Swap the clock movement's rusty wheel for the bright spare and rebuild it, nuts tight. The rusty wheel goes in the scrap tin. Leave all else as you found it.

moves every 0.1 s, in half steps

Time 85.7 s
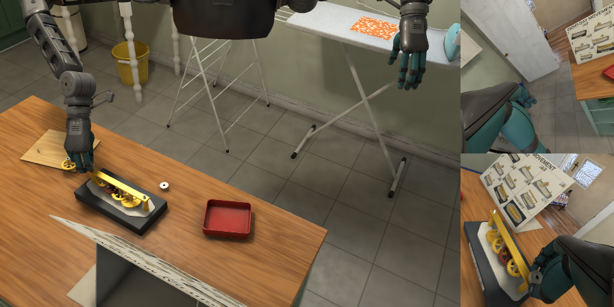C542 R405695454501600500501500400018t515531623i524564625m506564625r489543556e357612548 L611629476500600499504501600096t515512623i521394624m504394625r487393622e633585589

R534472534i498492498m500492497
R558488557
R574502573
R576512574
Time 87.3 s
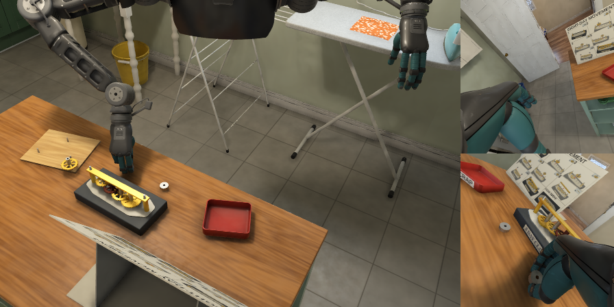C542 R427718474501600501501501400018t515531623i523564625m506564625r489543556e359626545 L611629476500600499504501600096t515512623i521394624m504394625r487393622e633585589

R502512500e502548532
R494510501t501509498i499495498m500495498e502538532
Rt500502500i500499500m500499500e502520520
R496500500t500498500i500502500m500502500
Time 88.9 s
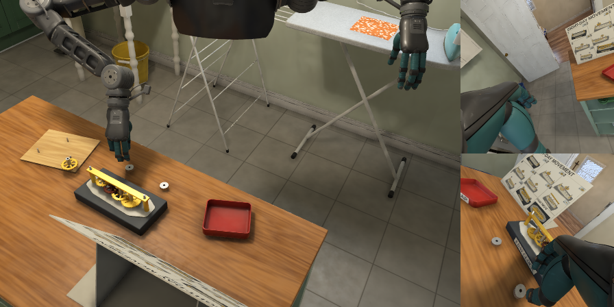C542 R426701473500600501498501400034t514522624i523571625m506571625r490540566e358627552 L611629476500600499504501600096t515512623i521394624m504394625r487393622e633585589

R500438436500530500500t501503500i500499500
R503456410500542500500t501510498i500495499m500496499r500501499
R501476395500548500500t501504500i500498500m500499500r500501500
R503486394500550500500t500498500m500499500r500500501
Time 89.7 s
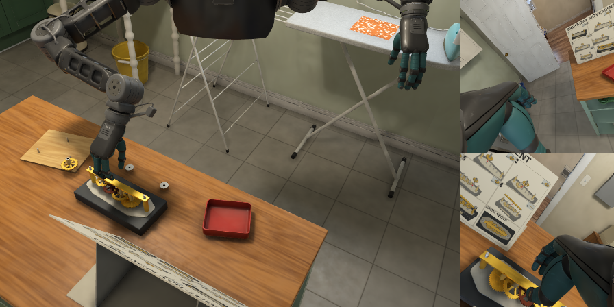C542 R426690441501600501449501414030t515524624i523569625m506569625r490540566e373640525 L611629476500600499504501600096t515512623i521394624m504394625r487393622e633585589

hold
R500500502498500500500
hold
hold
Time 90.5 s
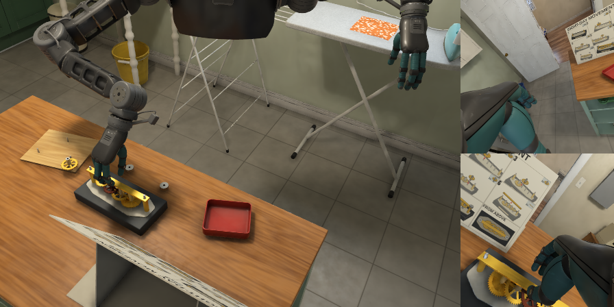C542 R426695440498600496448495415025t515528624i523567625m506568624r490540566e373642526 L611629476500600499504501600096t515512623i521394624m504394625r487393622e633585589

R498536500t500500501i500501500m500501500r500500501
R500528500t500506499i500497499m500497499r500500499
R500516500t500496501i500501501m500500501r500500501
hold
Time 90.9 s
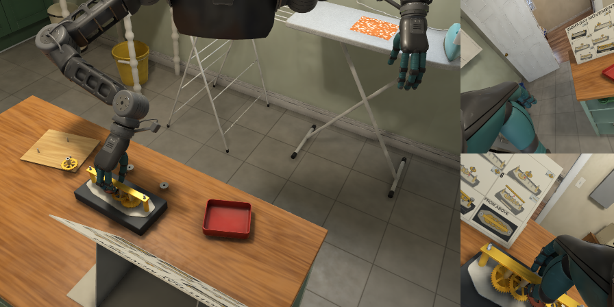C542 R426701440497600495448494415021t515530624i523566625m506566624r490540565e374644526 L611629476500600499504501600096t515512623i521394624m504394625r487393622e633585589

Rt500495501
Rt500504500i500493499m500495500
Rt500506500i500493499
Rt500506500i500493500m500495500
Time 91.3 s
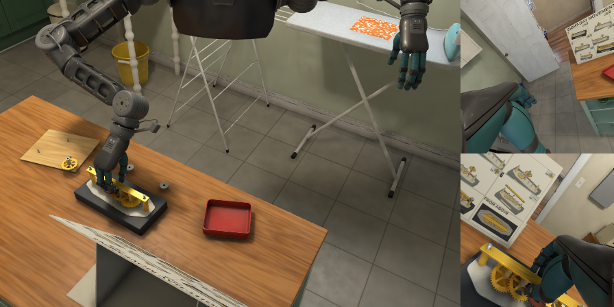C542 R426701440497600495448494415018t515530625i524562625m506563625r490540566e374644526 L611629476500600499504501600096t515512623i521394624m504394625r487393622e633585589

Rt499500500i500495500m500495500
Ri500501500m500495500
Rt500502499i500499499m500499499
Rt501510498i499496499m500499499r500500499
Rt501516496i499492498m500496498r500500497
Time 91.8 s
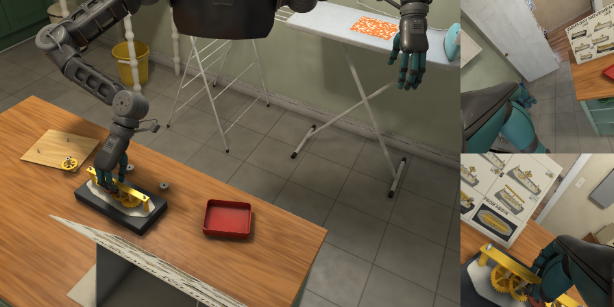C542 R426701440497600495448494415015t515530625i524560625m506561625r490540566e374644526 L611629476500600499504501600096t515512623i521394624m504394625r487393622e633585589

Rt502518494i499490497m500493497
Rt501517495r500500497
Ri498490497m500492497r500500497
hold
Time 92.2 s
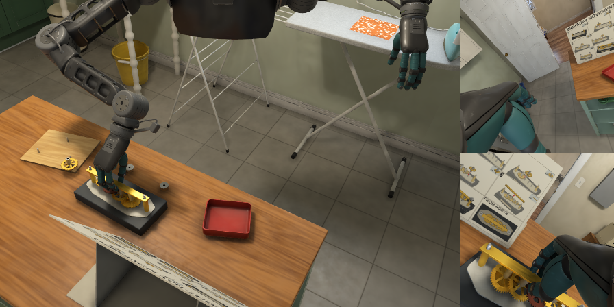C542 R426701440497600495448494415013t515532625i524559626m507560625r490540561e374644526 L611629476500600499504501600096t515512623i521394624m504394625r487393622e633585589

Rm499493497r500500497
R500494500
R500490500t502517495r500501497
hold
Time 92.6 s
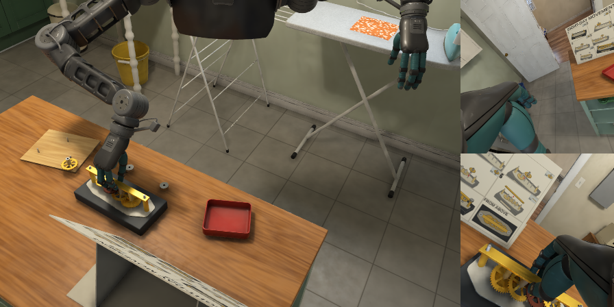C542 R426700440497600495448494415013t515531625i524559626m506560625r490541558e374644526 L611629476500600499504501600096t515512623i521394624m504394625r487393622e633585589

hold
R500498500r500501499
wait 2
R500494500498500500500r500501499
R502490500498502498500
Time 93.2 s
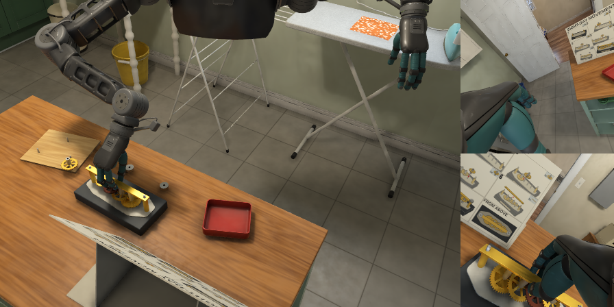C542 R426699440497600494448494415013t515531625i524559626m506560625r490542556e374643526 L611629476500600499504501600096t515512623i521394624m504394625r487393622e633585589

hold
R500496500500500498500
hold
hold
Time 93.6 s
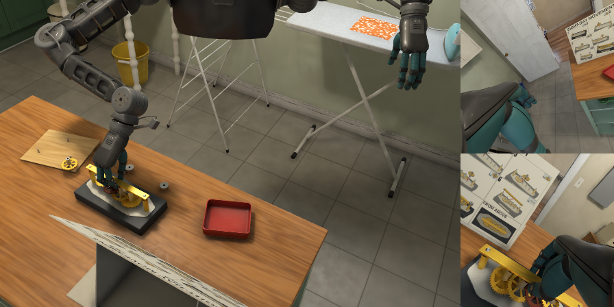C542 R426698440498600494447494415013t515531625i524559626m506560625r490543556e373643527 L611629476500600499504501600096t515512623i521394624m504394625r487393622e633585589

R500492498
R498486498
R498482500
R498484502
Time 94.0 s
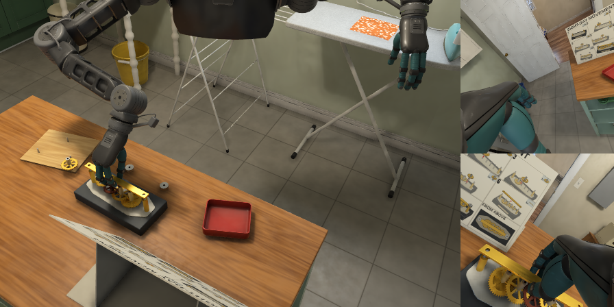C542 R426696440498600494447494415013t515531625i524559626m506560625r490543556e373642527 L611629476500600499504501600096t515512623i521394624m504394625r487393622e633585589

R500488500
hold
hold
hold
R505488509
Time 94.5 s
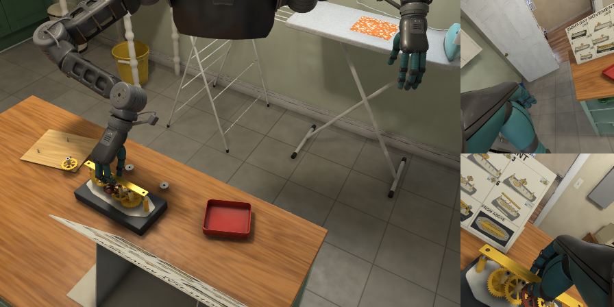C542 R426695440498600494447494415013t515531625i524559626m506560625r490543556e373642526 L611629476500600499504501600096t515512623i521394624m504394625r487393622e633585589

R513478522
R527482546500502498500
R538494565
R545502578
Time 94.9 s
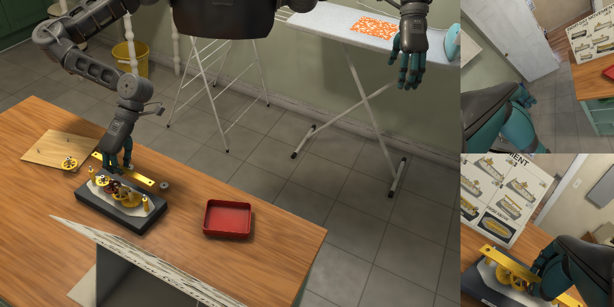C542 R431692448499600494446494416013t515531625i524559626m506560625r490543556e372642528 L611629476500600499504501600096t515512623i521394624m504394625r487393622e633585589

R547506578500500500500
R542522568
R536540555
R522556537
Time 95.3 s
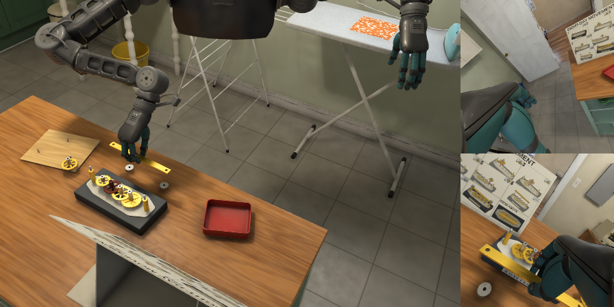C542 R439696462499600493446494416013t515531625i524559626m506560625r490543556e373645530 L611629476500600499504501600096t515512623i521394624m504394625r487393622e633585589

R512562520e506512501
R503564506e504492486
R500562500e505478472
R500554498e506476470
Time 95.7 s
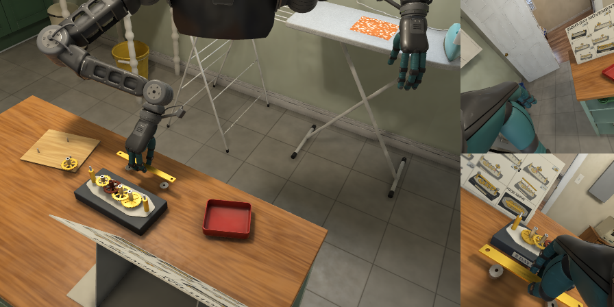C542 R441710465499600494446494416013t515531625i524559626m506560625r490543556e374645528 L611629476500600499504501600096t515512623i521394624m504394625r487393622e633585589

R500546500e507478473
R500534500e507484479
R498524500t501513496i499492497m500496498e506490487
Rt500504499i500497499m500498499e503496494
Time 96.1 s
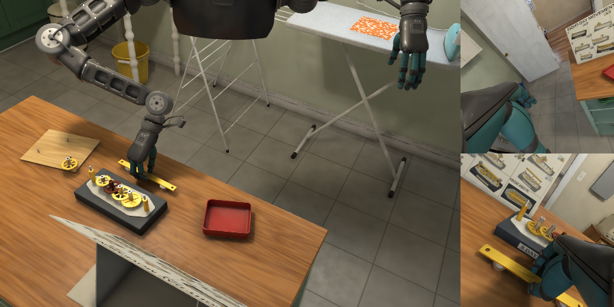C542 R441718465499600494446494416013t515531625i524559626m506560625r490543556e375642523 L611629476500600499504501600096t515512623i521394624m504394625r487393622e633585589

R500502500t500499500i500501500m500501500
Rt500497500i499504500m500503500
Rt500495500i499505500m500505500
Rt500494500i500508500m500506500r500498504
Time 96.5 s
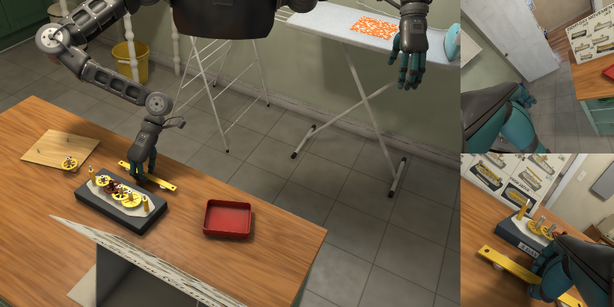C542 R441718465499600494446494416020t515528625i523563626m506563625r490543556e375641523 L611629476500600499504501600096t515512623i521394624m504394625r487393622e633585589

Rt500498500i500505500r500497506
Rr500498507
Rr500500506
hold
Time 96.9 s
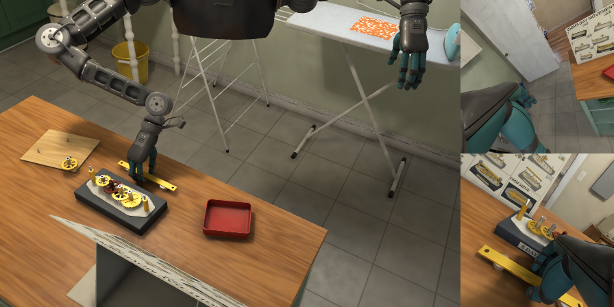C542 R441718465499600494446494416027t515526625i523568626m506568625r490540564e375641523 L611629476500600499504501600096t515512623i521394624m504394625r487393622e633585589

Rr500500502
hold
Rr500500501
R500498500
R500482500
R500464500
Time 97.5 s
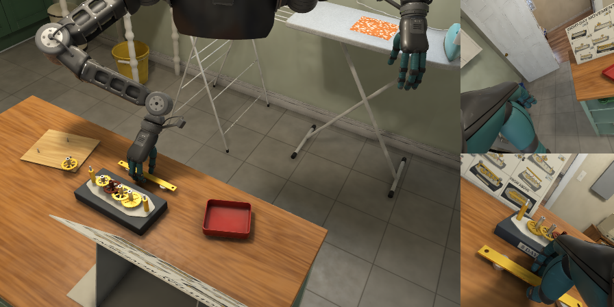C542 R441717465499600494446494416027t515526625i523568626m506568625r490540566e375641523 L611629476500600499504501600096t515512623i521394624m504394625r487393622e633585589

R500448500
R498440500
R494434497
R489432491t500502500i500499500m500499500
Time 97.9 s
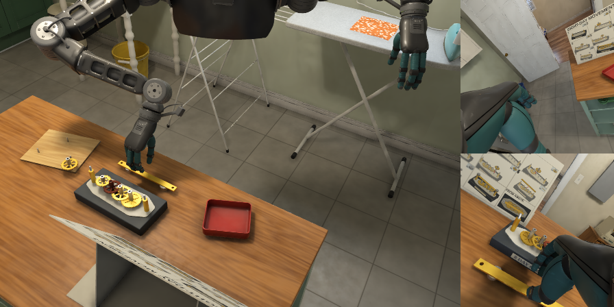C542 R440705465500600494446494416027t515526625i523568626m506568625r490540566e372636524 L611629476500600499504501600096t515512623i521394624m504394625r487393622e633585589

R472434481502500500500
R453440470504500500500
R433460458504500498500
R420480448506498499500
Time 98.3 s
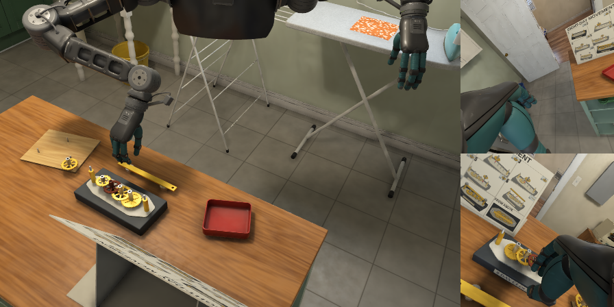C542 R432693459500600496446496416024t515528625i523567626m506567625r490540566e367629528 L611629476500600499504501600096t515512623i521394624m504394625r487393622e633585589

R416492446506498499500
R424496448504498500500
R442498461502500500500
R461500473502500500500
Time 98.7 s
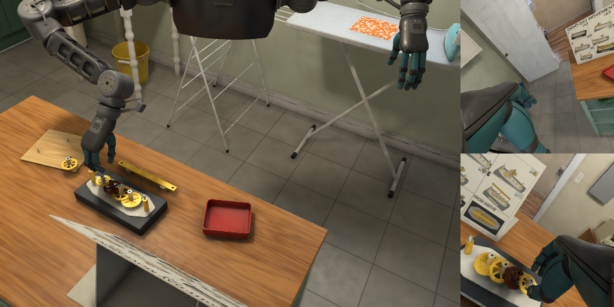C542 R416692449500600499447499415024t515528625i523567626m506567625r490540566e364626532 L611629476500600499504501600096t515512623i521394624m504394625r487393622e633585589

R479502487
hold
hold
hold
hold
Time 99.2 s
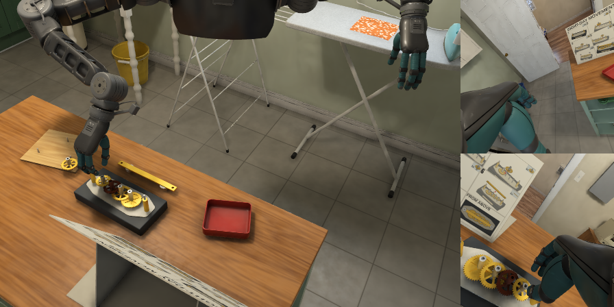C542 R414692447500600500447500415024t515528625i523567626m506567625r490540566e364625533 L611629476500600499504501600096t515512623i521394624m504394625r487393622e633585589

R502516502t500501500i500498500m500499500
R504532502t501506498i500496499m500498499r500500499
R504542502t500503500i500496500m500496500r500499500
R502538502t500504499i500498499m500498499r500500499
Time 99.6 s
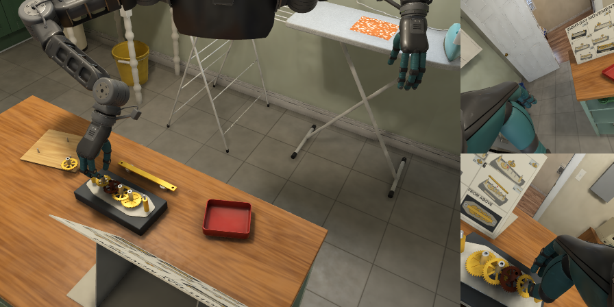C542 R414697448500600500447500415018t515531624i523563625m506565625r490540566e364627532 L611629476500600499504501600096t515512623i521394624m504394625r487393622e633585589

R500534502t500507498i500497499m500497499r500500497
R500528500500498500500t500499500i501500500m500499500r500500501
R500516500i500501501r500500501
Rr500500502
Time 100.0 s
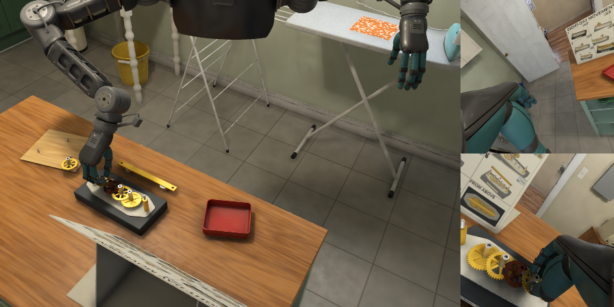C542 R414703448500600500448500415015t515532624i524563625m506562625r490540566e365629532 L611629476500600499504501600096t515512623i521394624m504394625r487393622e633585589

hold
Rt500504501i500494500m500496501
Rt500504500m500496500
Rt500505500i500494500m500495500
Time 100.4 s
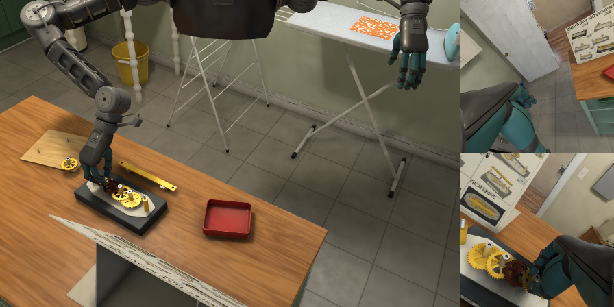C542 R414703448500600500448500415010t515534624i524558626m506559625r490540566e365629532 L611629476500600499504501600096t515512623i521394624m504394625r487393622e633585589

Rt500505500i500494500m500494500
Ri500499499
Rt500501499i500497499m500499499
Rt500506498i499496499m500498498r500500499
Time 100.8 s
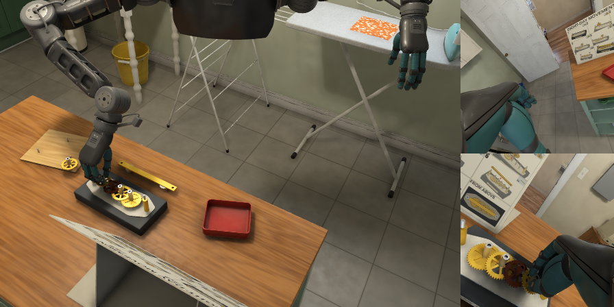C542 R414703448500600500448500415006t515536625i524556626m506557626r490540566e365629532 L611629476500600499504501600096t515512623i521394624m504394625r487393622e633585589

Rt501509496i499494498m500497497r500500497
Rt501508497m500496498
Rt501508497i499494498m500495498r500500497
R500498500r500500497
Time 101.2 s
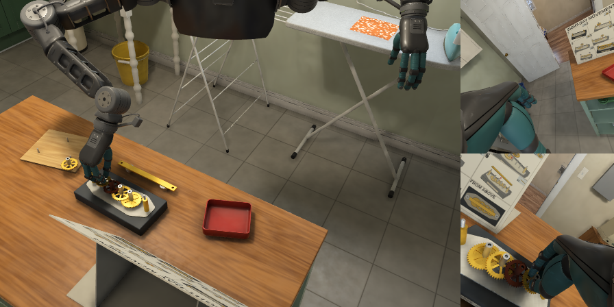C542 R414703448500600500448500415003t515538624i524555625m506556625r490540563e365629532 L611629476500600499504501600096t515512623i521394624m504394625r487393622e633585589

R500488500r500500497
R500476500r500500497
R500468500
R500466500r500501497
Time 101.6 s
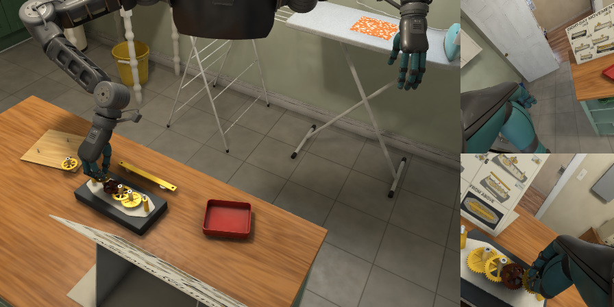C542 R414698448500600500448500415003t515538624i524554626m506556625r490540559e365628532 L611629476500600499504501600096t515512623i521394624m504394625r487393622e633585589

R500466500
R500466500
R500470500r500501499
R500474500
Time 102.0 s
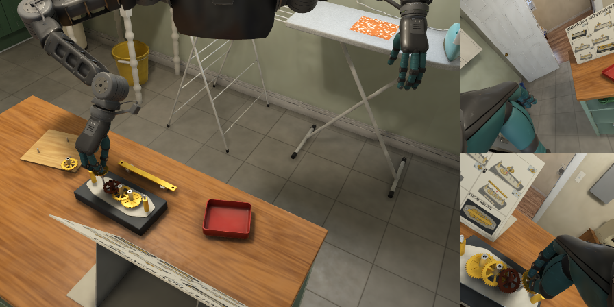C542 R414692448500600500448500415003t515538624i524554626m506556625r490542557e364626533 L611629476500600499504501600096t515512623i521394624m504394625r487393622e633585589

R500484500
Rr500501499
hold
hold
R498482504e496486503
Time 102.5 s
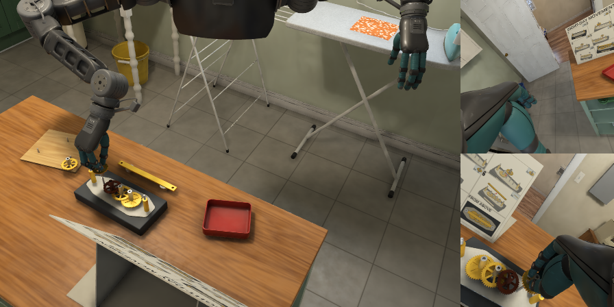C542 R414691448500600500448500415003t515538624i524554626m506556625r490543556e364625533 L611629476500600499504501600096t515512623i521394624m504394625r487393622e633585589

R491466511
R470466535
R450480560
R436492581498500500500
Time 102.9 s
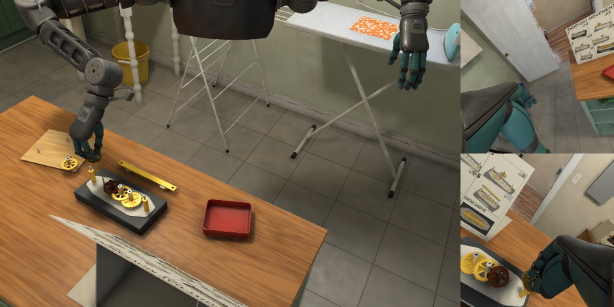C542 R409685455500600500448500415003t515538624i524554626m506556625r490543556e359620542 L611629476500600499504501600096t515512623i521394624m504394625r487393622e633585589

R429498586
R427500590498500500500
R429500590
R429500590498500500500
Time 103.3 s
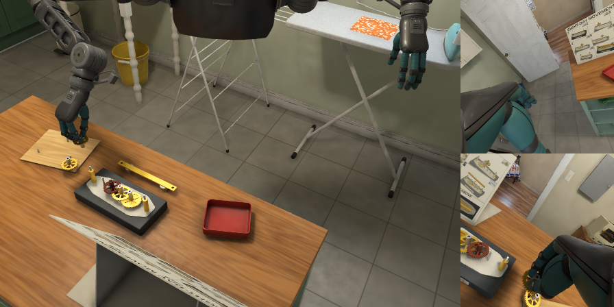C542 R394684473500600498448498415003t515538624i524554626m506556625r490543556e355612566 L611629476499600499504501600096t515512623i521394624m504394625r487393622e633585589

R429500588
R429500588498502500500
R429502588e532452617
R431510586498500500500
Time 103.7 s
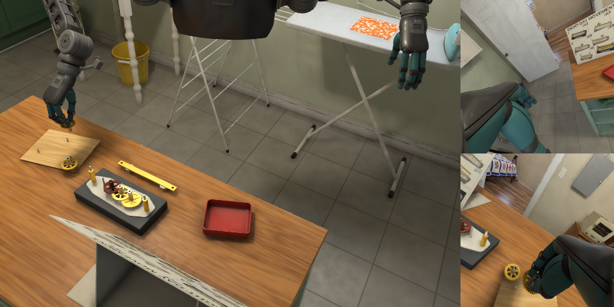C542 R380685491500600496447497415003t515538624i524554626m506556625r490543556e359602591 L611629476499600499504501600096t515512623i521394624m504394625r487393622e633585589

R436520577
R453540559
R467556540
R483556520
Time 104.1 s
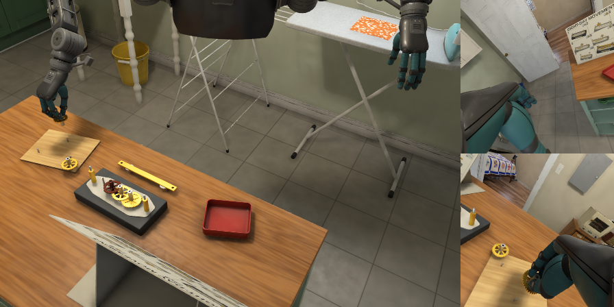C542 R369692504500600496448496415003t515538624i524554626m506556625r490543556e364597602 L611629476500600499504501600096t515512623i521394624m504394625r487393622e633585589

R493542507
R500522500
hold
hold
